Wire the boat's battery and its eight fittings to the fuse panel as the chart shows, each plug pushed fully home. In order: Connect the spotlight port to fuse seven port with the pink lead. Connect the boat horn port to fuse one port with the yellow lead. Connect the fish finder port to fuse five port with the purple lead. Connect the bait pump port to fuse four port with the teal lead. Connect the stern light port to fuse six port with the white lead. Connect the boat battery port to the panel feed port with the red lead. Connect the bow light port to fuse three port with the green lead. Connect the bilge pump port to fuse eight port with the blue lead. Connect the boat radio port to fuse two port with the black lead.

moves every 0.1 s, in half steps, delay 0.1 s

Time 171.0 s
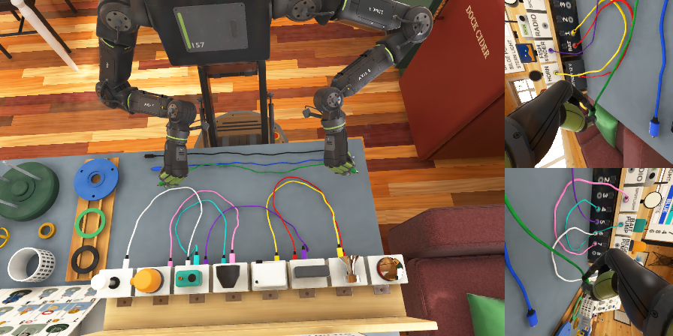C568 R425724331433565464549502413002t514535624i516560625m507544565r490542558l479541553e380709404 L563719335568566469551487585002t514466624i516441626m507456565r490459558l479460553e599666418

R541468457504472504500t500508498i501492498m500501499r499500499l500501499 L509458456506536498500t501488496i502511496l500499499
R541466457504472504500t501509497i501491497r499500498e508490444 L509460456504536498500t502487496i502512496l500499499
R541468459504472502500t501510497i501490497m500501498l500501498e508486444 L511460456502536498500m500500499r500499499
R545470459504470502500t501511496i502488496r500501498 L511460458502536500500
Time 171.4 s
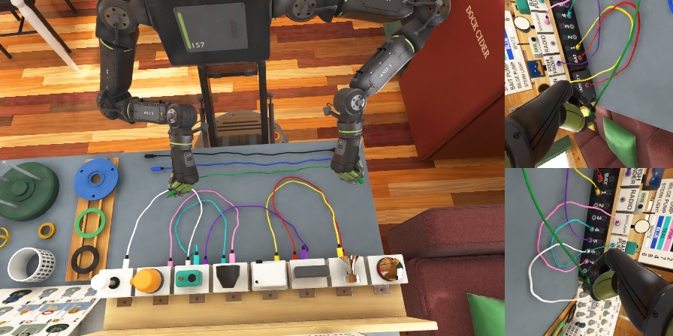C568 R435717321440564452566507425002t513536624i516559625m507545564r490542557l478542552e383708392 L565711325559566455571482568002t513465624i516442625m507455564r490458557l478458552e602652416

R547472462504470502500 L509462460502534502500
R555480466504470502500 L509466464500530502500
R565486468504468504500 L511472468500526502500
R573494474504466504500 L511478472500522502500
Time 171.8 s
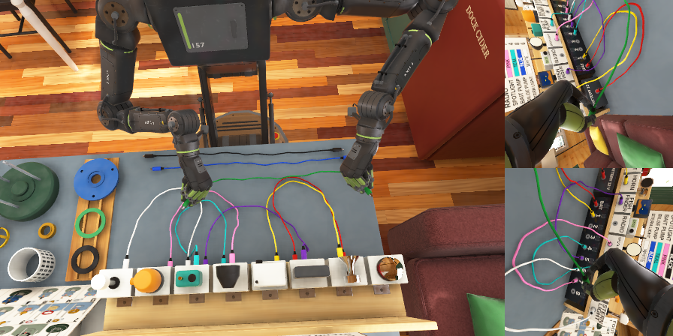C568 R447713312450564442581511442001t513536623i516559625m507545563r490543556l478542551e387705381 L567703316546567442586482548002t513465624i516442625m507455563r490457556l478458551e603645416

R579500477506464502500 L509480472498522502500t501489497i501511496
R581504479506464504500 L509482474498520504500t501493498i501507498
R579504479506464504500 L509484474500520504500t501495498i501505498m500500501l501501500
R569510474506466502500 L509488472500520504500m500500502r500501501l501501501
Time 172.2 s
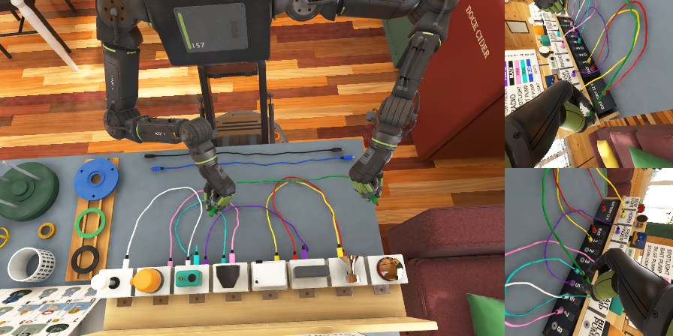C568 R466714306464565433593517467001t513536623i516559625m507545563r490543556l478542551e394702371 L570699309535568435593485535002t513466624i516441625m507455563r490457556l478458551e603646415

R559520468504468502500 L507494468498520506500r500501502
R541534461504472502500 L505504460498520508500
R523544457504476502500 L503510454500520510500
R510554450502478500500 L504518450500520510500
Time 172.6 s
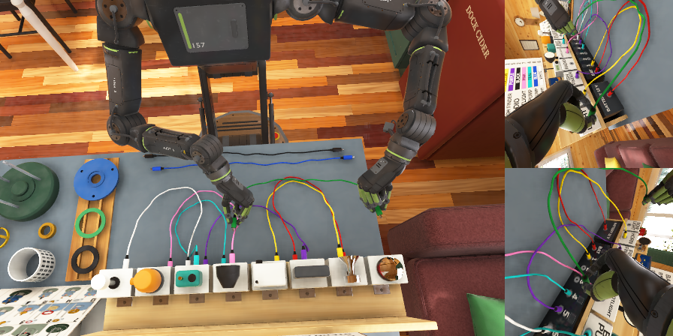C568 R478720298478567429597520489001t513536623i516559625m507545563r490543556l478542551e400698364 L572700300521569431597490520003t513466624i516441625m507455565r490458558l479459552e602653410

R500560446502480500500 L502522448498520510500
R496554446502486500500 L502522450498516508500
R496544452502490500500t503511497m500500499 L501520454500512506500m500501501l500500501
R497532462500492500500 L499514462500508504500
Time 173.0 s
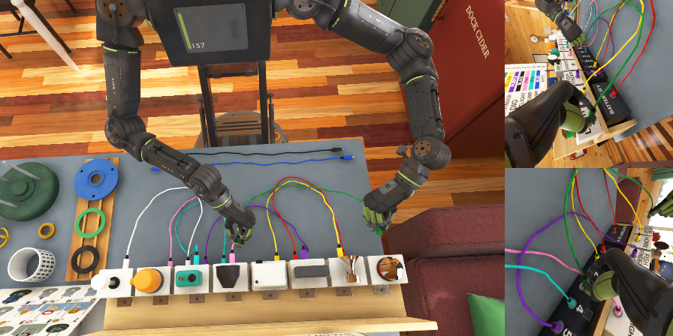C568 R480732286486568428598521502001t513536623i516559625m507545563r490543556l478542551e401695360 L572705289507569428600498507003t513466624i516441625m507455565r490458558l479459552e595667398

R499520472500494500500 L499508470500504502500
R499508482t502507498i501492497 L499504482
R496502490t502504499i501495499m500500501 L498502492
Rm500499502r500499501l500499501 L498498498
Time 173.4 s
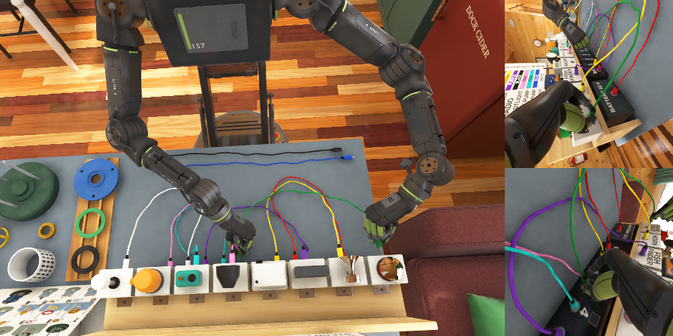C568 R480736280488569428597522505002t514535624i516559625m507545562r490543556l478542551e403693357 L572707282503570428600500504002t513466624i516441625m507456566r490458558l478459553e591671390

Rr500499502l501499502
Rm499499502
R498498500
hold
hold
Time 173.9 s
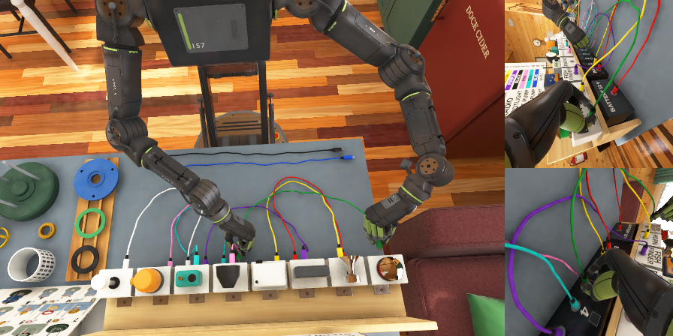C568 R480736279489569428597522505002t515535624i516559626m506544565r490542558l479541553e403693357 L572707282503569428600499504002t513466624i516441625m507456566r490458558l478459553e590672389

hold
R498496504 L498496504
hold
L498496504
hold
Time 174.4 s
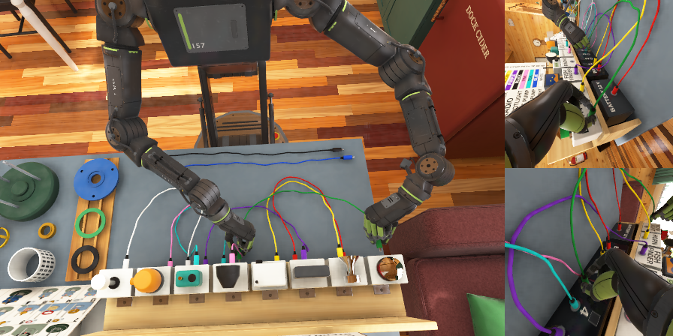C568 R480736280489569428598522505002t515535624i516559626m506544565r490542558l479541553e403693357 L572707282504569428600499504002t513466624i516441625m507456566r490458558l478459553e590672390

hold
R500500496502496500500t501507498i501493497m500500501r500500501l500500501 L494500496502502500500t501493499i501508498
R502502488502490500500t501511497i501489496m500501500r500501500l501500500 L492502490504504502500t501488497i501512496
R502502486t501512496i501488496m500501499r500501499l500500499 L492502488t501487497m500499499r500499499l500500499
R502502490502498500500m500501498r500501498 L492500490i502512496m500499498r500499498l500500498
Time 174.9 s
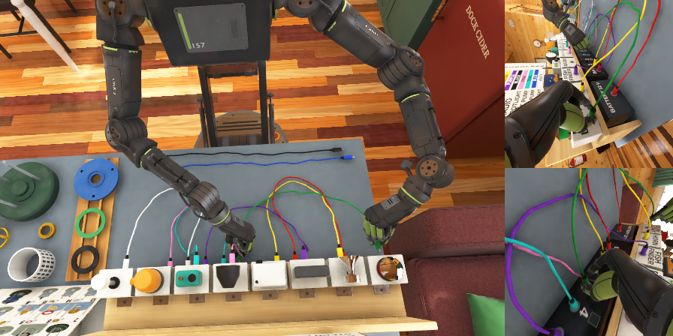C568 R480737278491569428597522509002t515535624i516559625m506544566r490542559l479541553e404691356 L571708281502571429600500503002t513466624i516442625m507456566r490458558l478459553e589672387

R504500492t501512496i502488496 L492500492t502487496
R502500494m500500499l500501499 L494498494m500500498
R500498494r500500499 L496498494
R498496494t501513496i502487495m500500499 L498496494
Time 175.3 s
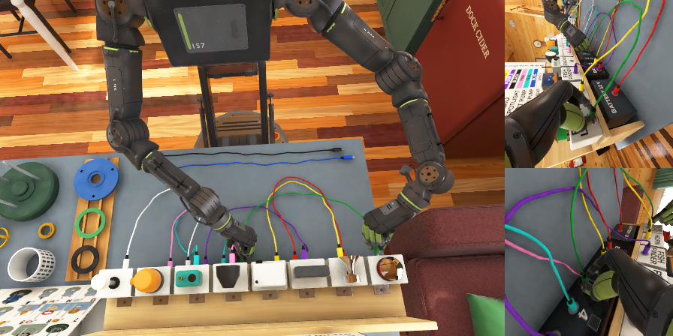C568 R481737276491570429597522510002t515535624i516559625m506545564r490543557l478541552e406690354 L571708279501571429600501503002t513465624i517442625m507455564r490457556l478459551e588673385

R496498496t501516495i503484494 Lt501485495i502515494l500499500
Rt501519493i503481493 L498496498500500498500t501482494i502518493
Rt502522491i504479491 Lt502479492i503520491
Rt502524490i504476489 Lt502477491i504523490
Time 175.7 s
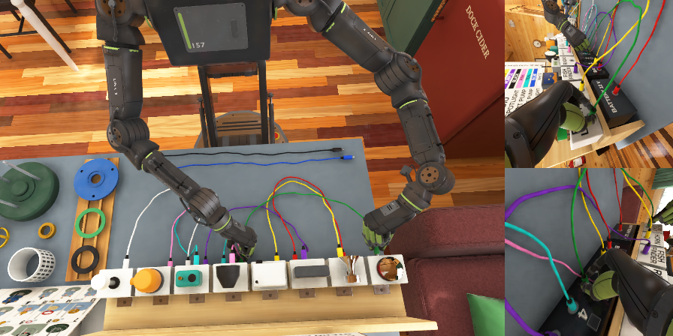C568 R481737276492570429597522510001t516536624i516558625m506545563r490543556l478542551e406690354 L571708278502571430600500502001t514465624i516442625m507455563r490457556l478458551e587672384

Rt503528488i506473487 Lt503472487i505527486
R496498496t503529487i504472486 L498496496t503471487i505528486
hold
R496496494i506471486 L496498494t504471487
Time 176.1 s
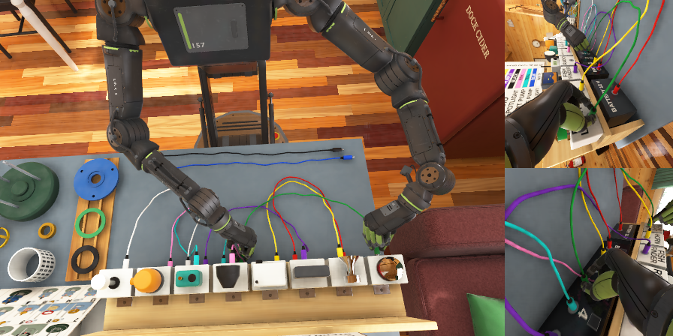C568 R481737275492570429597522510000t516536624i516558625m506545563r490543556l478542551e406689354 L571708278502571430600500503000t513464624i517443625m507455563r490457556l478458551e587672384

R494498490 L496498492
R494498488 L496496490
R494498486 L498498488
R494498486 L498498486
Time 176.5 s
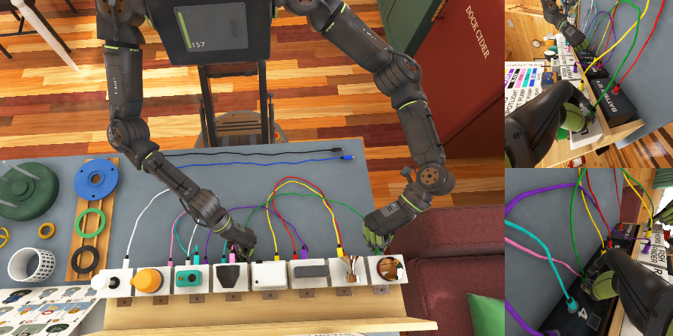C568 R481737275492570429597522510000t516537624i516558625m506545563r490543556l478542551e407689353 L571708278502571430600500503000t513464624i516443625m507455563r490457556l478458551e586672383

R493498484 L498496486
R493498480 L499496484
R493500478 L499498482
R491500478 L501498480
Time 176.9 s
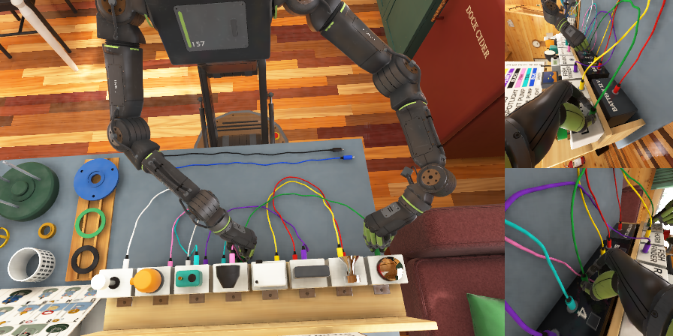C568 R481737274492570429597521510000t517537624i516558625m506545563r490543556l478542551e407688353 L571708277502571430600500502000t514464624i516443625m507455563r490457556l478458551e586672381

R491500478 L501500478
hold
hold
L500498486t504470486
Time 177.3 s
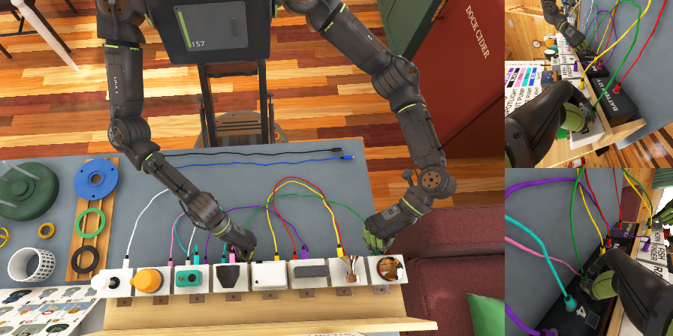C568 R481737273492570429597521510000t519537624i516559625m506545563r490543556l478542551e408688352 L571708276501572430600500502000t514464624i516443625m507455563r490457556l478458551e585672380

hold
hold
R492500490 L498498492e504494500
R496500494 L498498498
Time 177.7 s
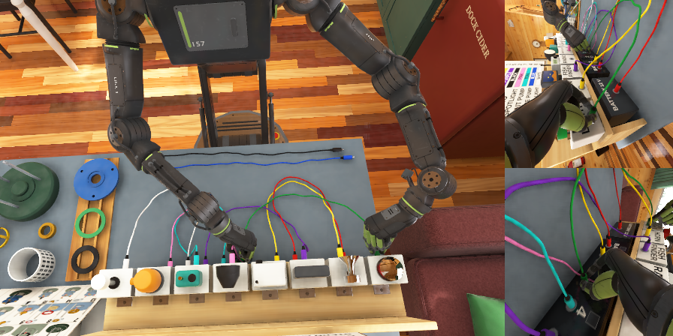C568 R481737273492570429597521510000t518537624i516559625m506545563r490543556l478542551e408688352 L571708276502571430600500502000t515464624i516442625m507455563r490457556l478458551e585672380

R498500498 L498498500
R498500500 L496496502t502477491i504521491
Rt500520492i504479491m500500502r500499502l501499501 Lt501492498i501508498
Rt498504498i501495497m500499507r500496504l501499503 Lt500501500i500499500
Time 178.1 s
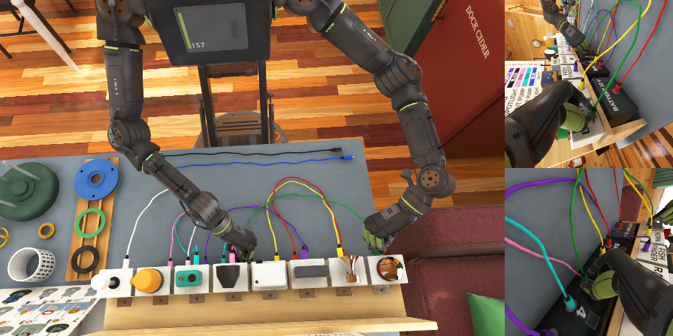C568 R481737273492570429597522510000t518537624i516558625m506545563r490543556l478542551e407688353 L571708276502571430600500502000t515464624i516443625m507455563r490457556l478458551e586671382

Rt497493501i499506500m500500507r500498508l501498507 Lt500503500i500497500
Rt497491500i499508500m500499509r500499507 Lt500504500i500495500
R498498500t497491501i499508501l500499504 Lt500506500i499492500m500501505r500501502l501502503
Rt499495500r500500502l500500502 Li499495500m500501504r500502506l500501503
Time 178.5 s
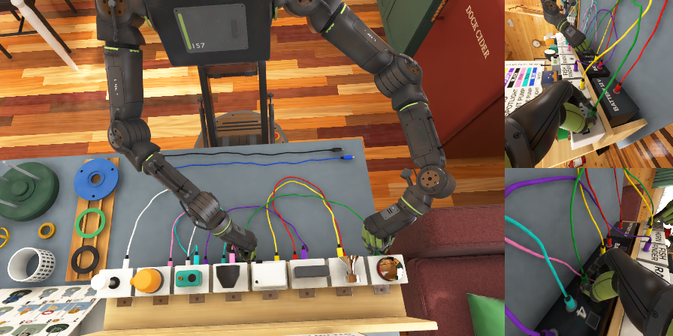C568 R481737273491570429597522510007t516532624i516563625m506544570r490540564l479540557e407688353 L570708276502571430600500502006t515468625i516440625m507455563r490457556l478458551e586672382

Rt499499500i499501500 Lm500501508r500501505l500501504
Ri500499500r500500501l500499501
Rt500501500 Lt501500500m499499504r500500502l501502504
Ri500499500 L498498502t500499500m499500502r500500502
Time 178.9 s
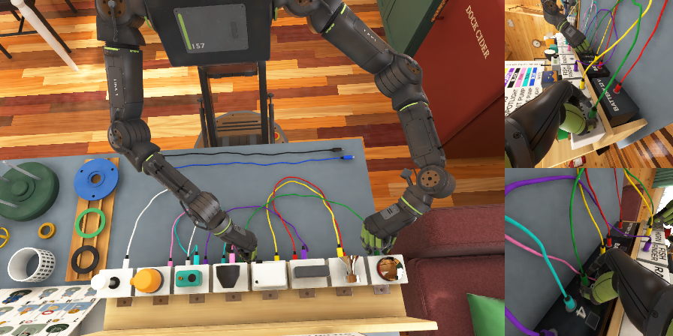C568 R481737273491570429597522510013t515527624i515567625m506543574r490540566l479539559e407688353 L570708276502571430600500503012t515473625i515434625m507457570r490459562l478459555e587671382

Lm500500502l501501503
Lm500500502r500500502
Lm500500502
R498494506 L498494506
R498492510 L498492510r500501501
